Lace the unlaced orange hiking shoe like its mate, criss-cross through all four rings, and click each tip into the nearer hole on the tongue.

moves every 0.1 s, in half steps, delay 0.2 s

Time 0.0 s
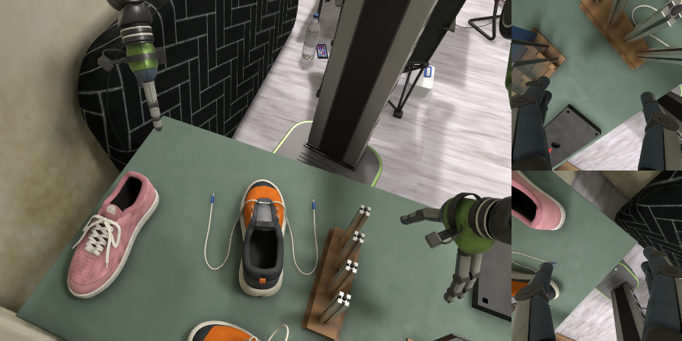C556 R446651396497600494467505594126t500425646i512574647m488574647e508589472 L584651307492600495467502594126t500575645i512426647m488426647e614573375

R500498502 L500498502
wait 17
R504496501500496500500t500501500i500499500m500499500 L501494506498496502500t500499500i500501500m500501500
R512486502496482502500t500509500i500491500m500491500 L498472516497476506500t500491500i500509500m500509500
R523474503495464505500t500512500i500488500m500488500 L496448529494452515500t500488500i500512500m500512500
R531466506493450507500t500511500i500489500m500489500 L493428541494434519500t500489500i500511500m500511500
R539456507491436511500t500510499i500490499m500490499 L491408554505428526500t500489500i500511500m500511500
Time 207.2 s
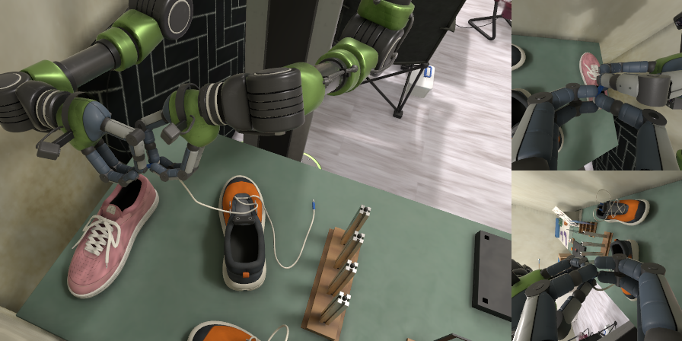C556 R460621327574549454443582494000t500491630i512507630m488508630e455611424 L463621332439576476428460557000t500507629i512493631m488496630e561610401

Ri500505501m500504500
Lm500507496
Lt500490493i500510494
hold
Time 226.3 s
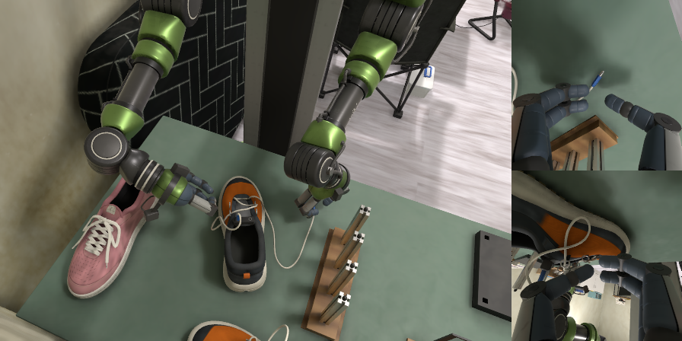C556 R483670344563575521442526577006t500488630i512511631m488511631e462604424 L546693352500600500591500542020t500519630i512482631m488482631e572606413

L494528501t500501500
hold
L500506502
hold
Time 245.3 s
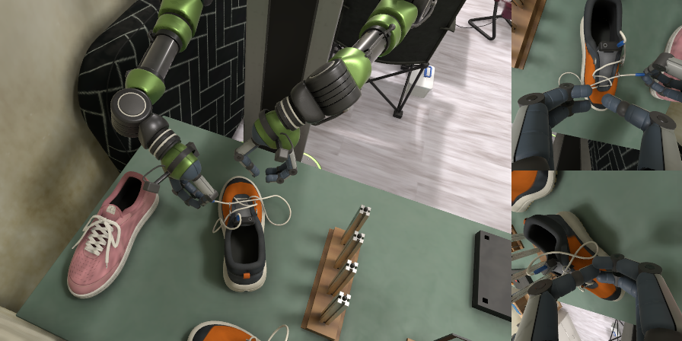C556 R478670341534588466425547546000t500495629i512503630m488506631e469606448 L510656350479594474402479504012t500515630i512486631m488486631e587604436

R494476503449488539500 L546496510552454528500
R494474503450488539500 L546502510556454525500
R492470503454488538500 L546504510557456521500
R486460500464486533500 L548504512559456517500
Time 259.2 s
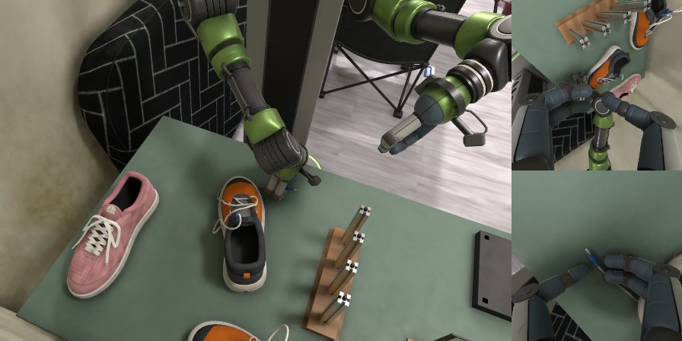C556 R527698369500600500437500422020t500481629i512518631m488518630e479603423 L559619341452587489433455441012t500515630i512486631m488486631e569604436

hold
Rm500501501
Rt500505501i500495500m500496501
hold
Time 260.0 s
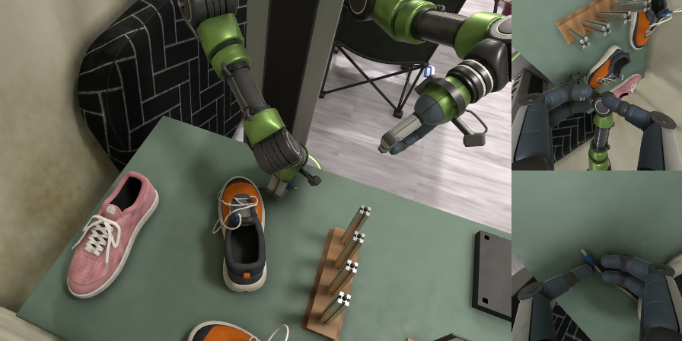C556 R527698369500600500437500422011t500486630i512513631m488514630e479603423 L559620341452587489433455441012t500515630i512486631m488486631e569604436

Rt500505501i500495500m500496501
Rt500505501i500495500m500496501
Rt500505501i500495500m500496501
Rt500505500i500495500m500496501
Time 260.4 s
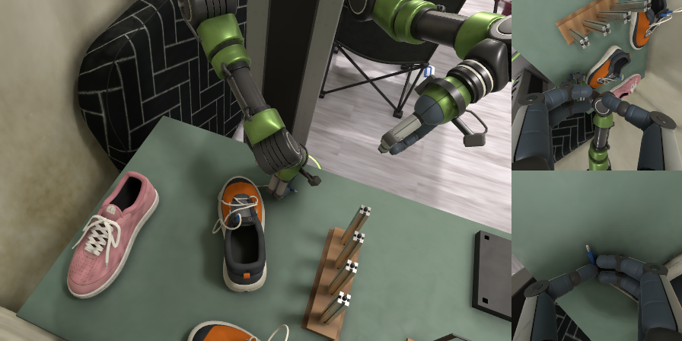C556 R527698369500600500437500422000t500492629i512508631m488508630e479603423 L559620341452587489433455441012t500515630i512486631m488486631e569604436

Rt500504500i500500499m500495501
Ri500500499m500495500
Rt500502499i500497498m500499499
Rt500503497i500495498m500498498
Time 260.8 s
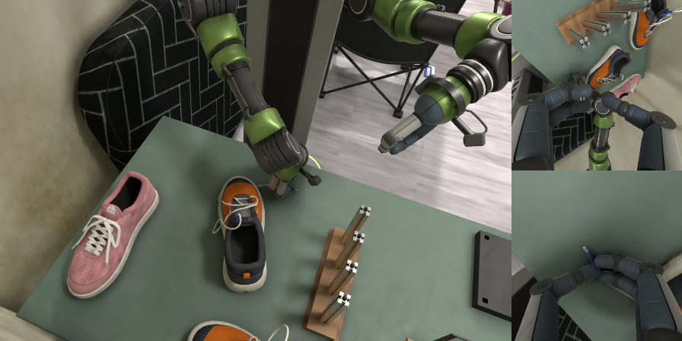C556 R527698369500600500437500422000t500496630i512506632m488505631e479603423 L559619341452587489433455441012t500515630i512486631m488486631e569604436

Rt500505496i500493497m500497498
R499496504i500494497
R499486504
R499478504t500504498m500498499
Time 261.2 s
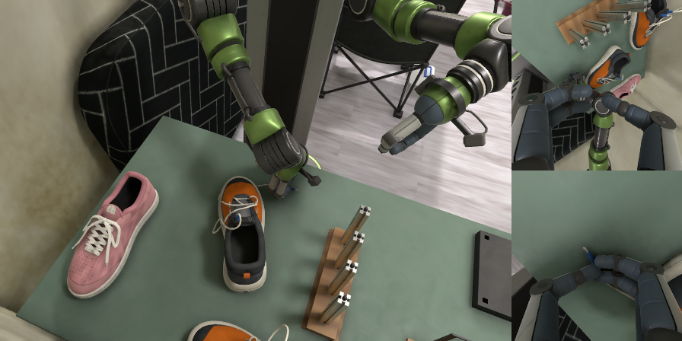C556 R527698369500600500437500422000t500496629i512506632m488504630e479603423 L559620341452587489433455441012t500515630i512486631m488486631e569604436

R500474502t500502499i500498499m500499499
R500480502m500498499
Rt500503499i500498499
Rt500503498
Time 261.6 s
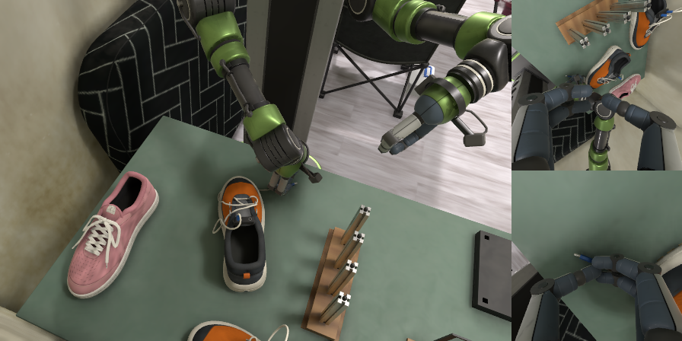C556 R527694369500600500437500422000t500497629i512503630m488505630e478603424 L559619341452587489433455441012t500515630i512486631m488486631e569604436

R498498502t500498500i500501500m500499500
hold
Rt500499500i500500499
hold
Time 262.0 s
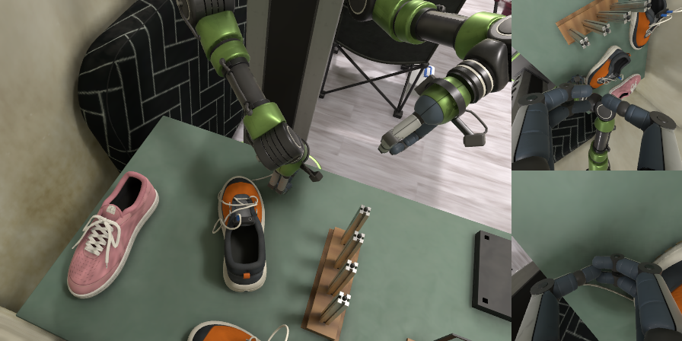C556 R527694369500600500437500422000t500497629i512503631m488505630e478603425 L559620341452587489433455441012t500515630i512486631m488486631e569604436

hold
Ri500499500
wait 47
R498500514500472500500t500499500i500501500m500501500
R496500529500442500500t500494500i500507500m500506500
R493500539500418500500t500488500i500512500m500511500
R493498543500412500500t500487500i500513500m500512500
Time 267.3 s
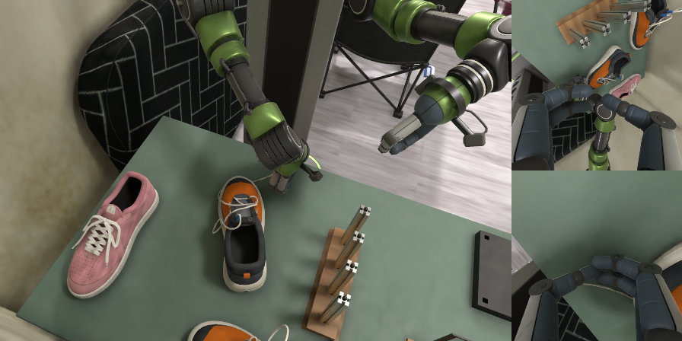C556 R527694369500600500440500420000t500495629i512503631m488505631e478603425 L559620341452587489433455441012t500515630i512486631m488486631e569604436

R493498543502410500500
R493498543502410500500
R491500543502410500500
R493498541500416502500i500501500
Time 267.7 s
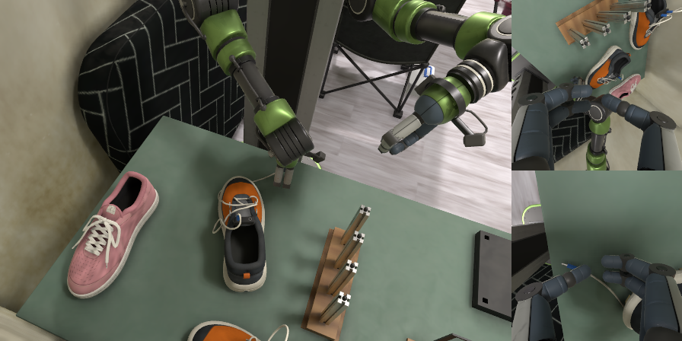C556 R526694376500600499485499401016t500483629i512516631m488516631e479603425 L559620341452587489433455441012t500515630i512486631m488486631e569604436

R494498531500440502500
hold
hold
hold
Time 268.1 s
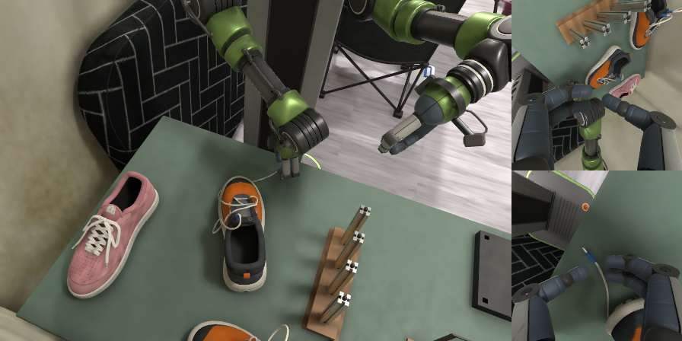C556 R525694383500600500533500406019t500481629i512518631m488518631e480604428 L559620341452587489433455441012t500515630i512486631m488486631e569604436

R500500502
hold
hold
R498510502
R496518501500498500500
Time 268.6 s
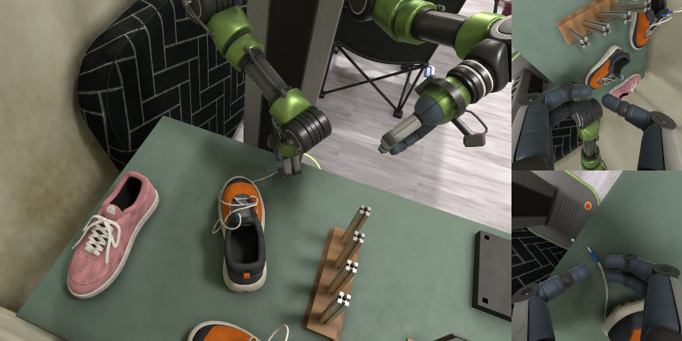C556 R525694383500600500537500407019t500481629i512518631m488518631e480604428 L559620341452587489433455441012t500515630i512486631m488486631e569604436

R494524501
R496522501
hold
R498506502
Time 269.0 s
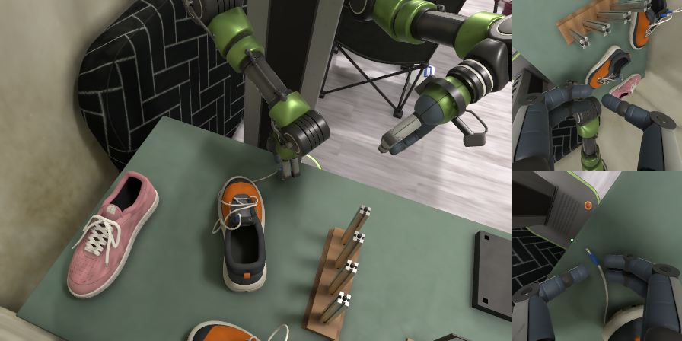C556 R524697383500600500538500408019t500481629i512518631m488518631e481603427 L559620341452587489433455441012t500515630i512486631m488486631e569604436

hold
hold
Rt500504501i500495500m500495500
hold
Rt500504501i500495500m500495500
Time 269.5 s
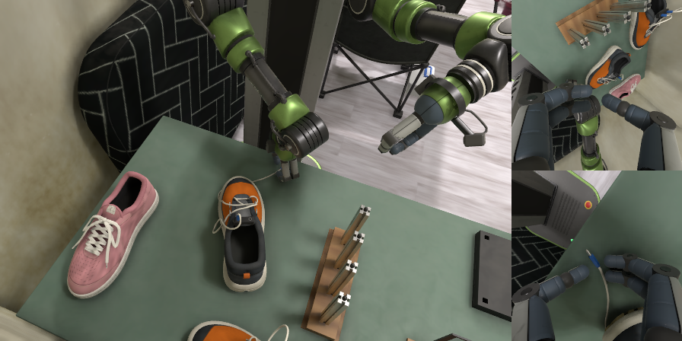C556 R524698383500600500538500408019t500481629i512518631m488518631e482603426 L559620341452587489433455441012t500515630i512486631m488486631e569604436

Rt500505500i500495500m500495500
Rt500505500i500495500m500495500
Rt500505500i500495500m500495500
Rt500504501i500495500m500495500
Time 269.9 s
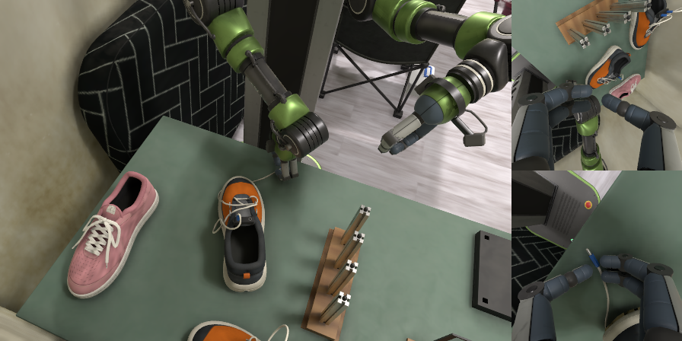C556 R524698383500600500538500408008t500487629i512512631m488512631e482603426 L559620341452587489433455441012t500515630i512486631m488486631e569604436

Rt500504501i500495500m500495500
Rt500504501i500495500m500495500
Rt500500501i500499500m500495500
R500502502t500499500i500500499m500495500
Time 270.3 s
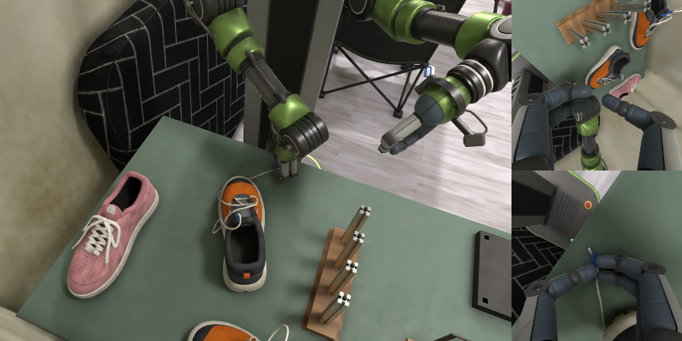C556 R524698383500600500538500408000t500492629i512507631m488506631e482603426 L559620341452587489433455441012t500515630i512486631m488486631e569604436

Rt500502499i500497498m500498499
Rt500504498i500495498m500498498
hold
R500500502t500504498i500495498m500498498
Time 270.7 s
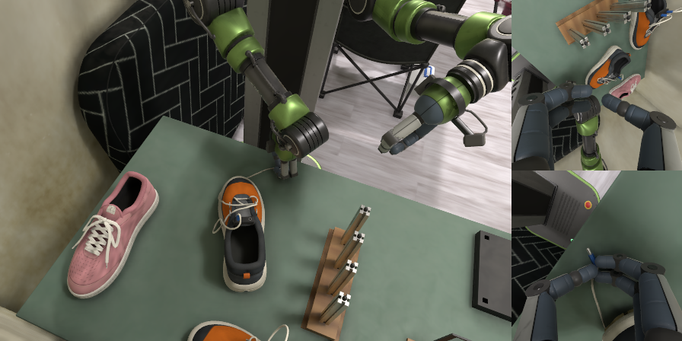C556 R524698383500600500538500408000t500493629i512506631m488503631e482603426 L559620341452587489433455441012t500515630i512486631m488486631e569604436

R498492502t500504498
R496484502498498498500
R491472505492492497500
R483464510485486496500
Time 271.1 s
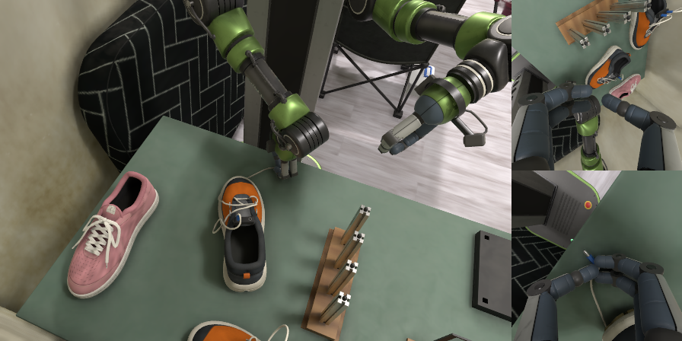C556 R524697383500600500538500408000t500494629i512506632m488503630e482603426 L559620341452587489433455441012t500515630i512486631m488486631e569604436

R475458513477480493500
R470454514473478493500
R468452514471474494500
R467448512469474496500
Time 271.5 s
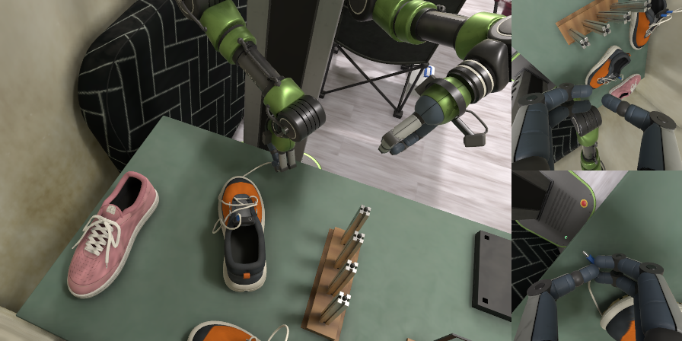C556 R521691384503600491546491412000t500494629i512506632m488503630e476605434 L559620341452587489433455441012t500515630i512486631m488486631e569604436

R469440508469474496500
R468434504467476496500
R470428502467476498500
R470428500468476500500
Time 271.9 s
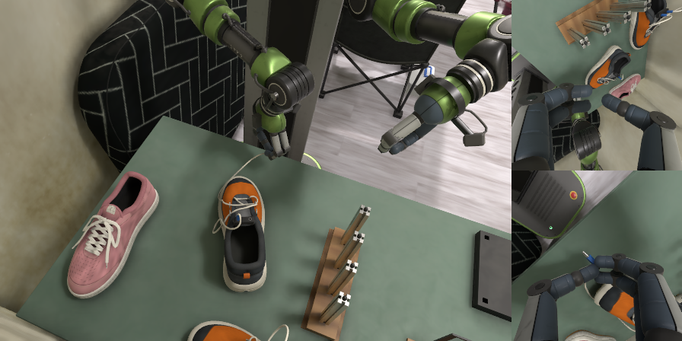C556 R516682385509596475558474423000t500494629i512506632m488503630e465606446 L559619342452587489433455441012t500515630i512486631m488486631e569604436

R471426498468476500500
R473432497468476502500
R480450499478484501500
R490474501488492502500
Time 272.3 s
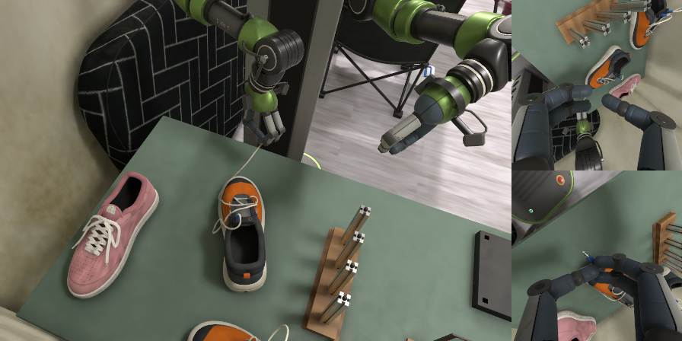C556 R512671385514591461567462436000t500494629i512506632m488503630e455604456 L559619342452587489433455441012t500515630i512486631m488486631e569604436

hold
hold
R500500500
hold
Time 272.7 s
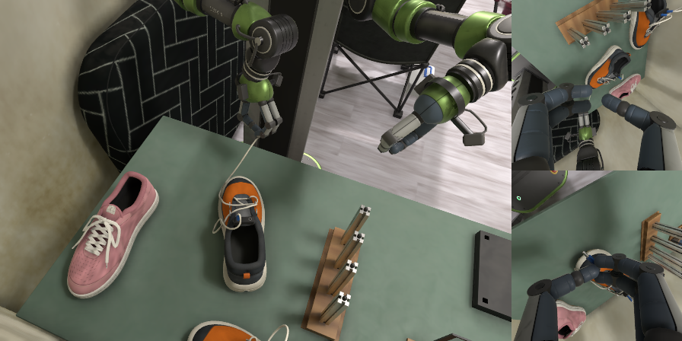C556 R509665384516587453571457445000t500494629i512506632m488503630e450603460 L559619342452587489433455441012t500515630i512486631m488486631e569604436

hold
R490466483498512486500
R481432464494526472500
R473406449495536460500
R471400445494538456500
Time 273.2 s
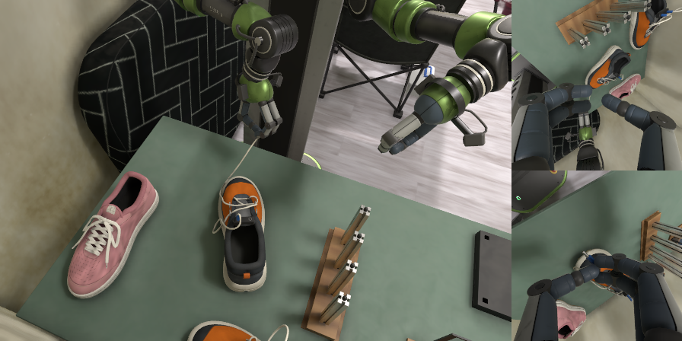C556 R509664384517586453570456444000t500494629i512506632m488503630e450603460 L559619342452587489433455441012t500515630i512486631m488486631e569604436

R471400443496538454500
R472400441496536454500
R474404437498536454500
R475406433500534454500
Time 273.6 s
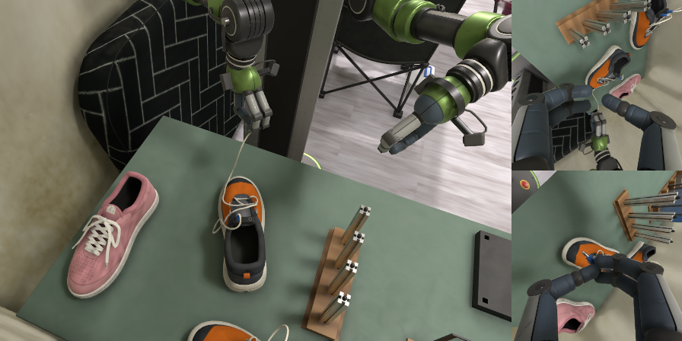C556 R505647374526580446543440433000t500494629i512506632m488503630e454602466 L559619342452587489433455441012t500515630i512486631m488486631e569604436

R476410426500534452500
R478412422500532452500
R480418420500532450500
R481420416499532448500
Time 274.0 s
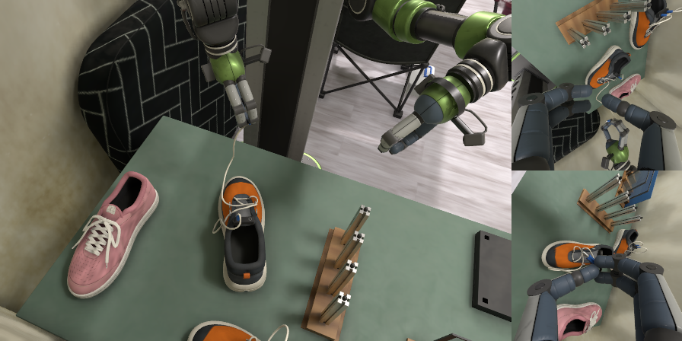C556 R501631363536571439511432427000t500494629i512506632m488503630e462603464 L559619342452587489433455441012t500515630i512486631m488486631e569604436

R481422414501530447500
R481420414503528447500
R481420414507524447500
R483422415509522446500
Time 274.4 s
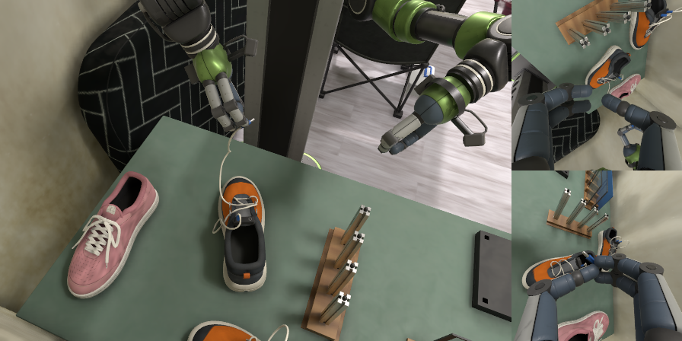C556 R497617348543559432476434428000t500494629i512506632m488503630e467605453 L559619341452587489433455441012t500515630i512486631m488486631e569604436

R485434427514518448500
R486446441515516448500
R488454451515514448500
R491460459512514450500
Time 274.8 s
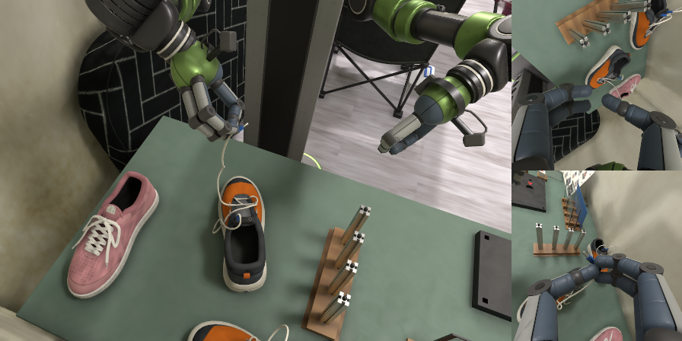C556 R495604333550548428448451430000t500494629i512506632m488503630e467606438 L559620341452587489433455441012t500515630i512486631m488486631e569604436

R494472472507510463500
hold
hold
hold
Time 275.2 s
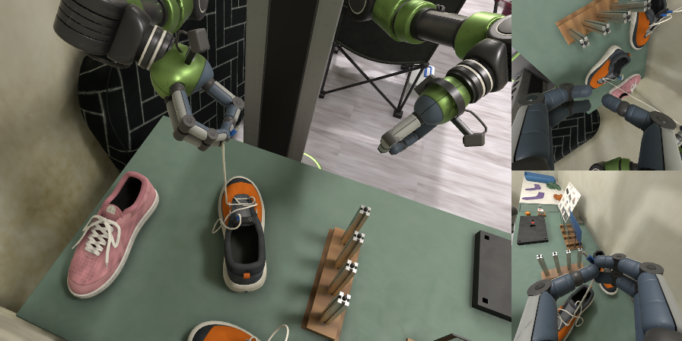C556 R493597325557539428432473432000t500494629i512506632m488503630e465605431 L559619341452587489433455441012t500515630i512486631m488486631e569604436

hold
hold
hold
R493500509501502504500 Lt500499499m500501500
R484506518501506510500 Lt500497498i500502499m500502499
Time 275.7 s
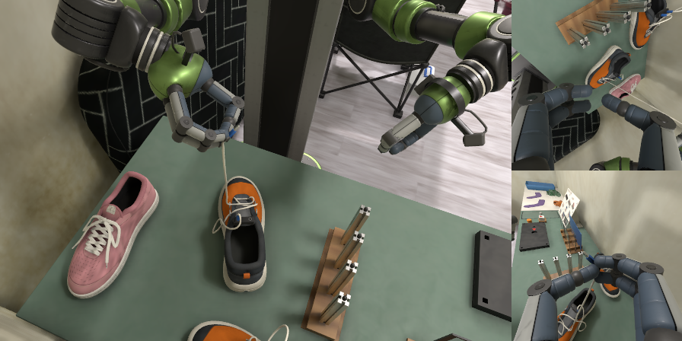C556 R493596325558537427430476432000t500494629i512506632m488503630e465605431 L559619341452587489433455441012t500515630i512486631m488486631e569604436

R469528538502512518500 Lt500497500i500503500m500503500
R455554556504518528500 Lt500498499i500501499m500501499
R444572570504520534500 Lt500497499i500502499m500502499
R441578574505522536500 Lt500499500i500501500m500501500
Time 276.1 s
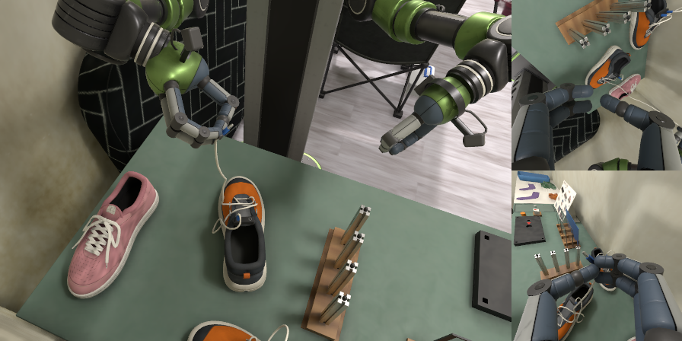C556 R489599328552541425429472435000t500494629i512506632m488503630e466605434 L559620341452587489433455441008t500513629i512487630m488488630e569604436

R447582573505522538500 Lt500498499i500502500m500502500
R455584570507520537500 Lt500501501i500501501m500501501
R466586569509520537500
R478586565509520537500
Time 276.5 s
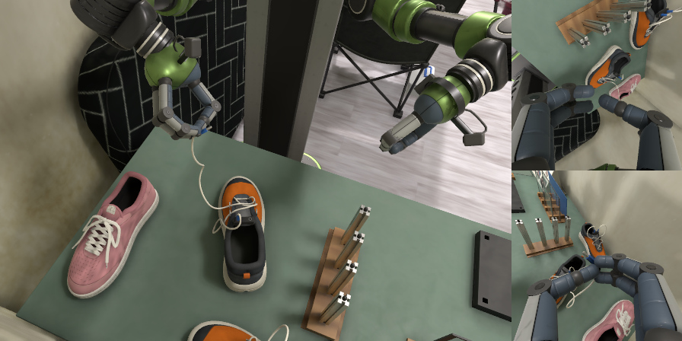C556 R480613340533552421429459443000t500494629i512506632m488503630e470605450 L559619342452587489433455441005t500511628i512489630m488489630e569604436

R492588562511520537500
R501588558511520537500
R509588555511520537500
R515590555511520537500 L496502502
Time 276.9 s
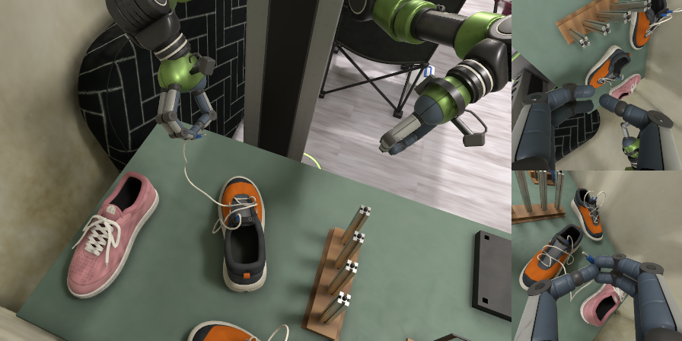C556 R476628351511562422433447448000t500494629i512506632m488503630e472603467 L559619341452587489433455441006t500512629i512489631m488489631e569604436

R520590550513518537500 L473522508504500501500
R524588543513518537500 L445544515510502501500
R528576527512516531500 L426560520514502502500
R529564508509512525500 L418564523514500502500
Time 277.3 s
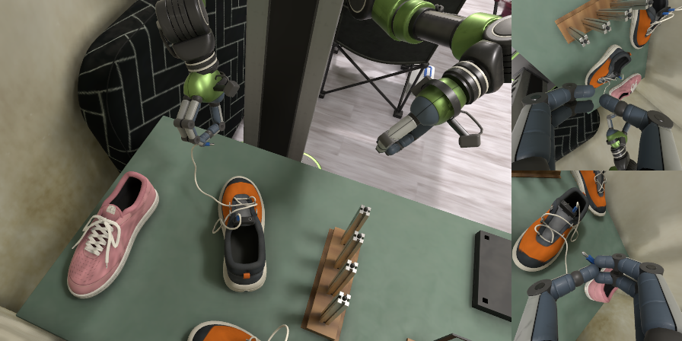C556 R478644359488567427440436452000t500494629i512506632m488503630e465599477 L557621342452587490433456441006t500512629i512489631m488489631e569604436

R532548486506508515500 L418566521514500502500
R536536469 L420566518514500500500
R540526453 L423568514512500502500
R541518442 L426568505512500502500
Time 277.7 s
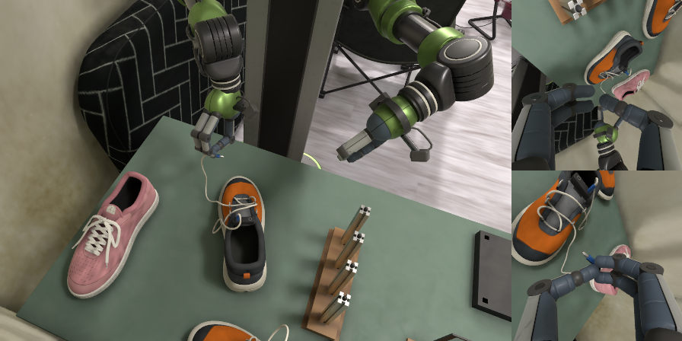C556 R482655360473568431446431452000t500494629i512506632m488503630e457601472 L543632346451587498433461437006t500512629i512489631m488489631e572603442

R542516436 L435564498514498502500
R542514436 L442558491514498500500
R542514434 L450554484514500500500
R541512438 L455554480514500500500
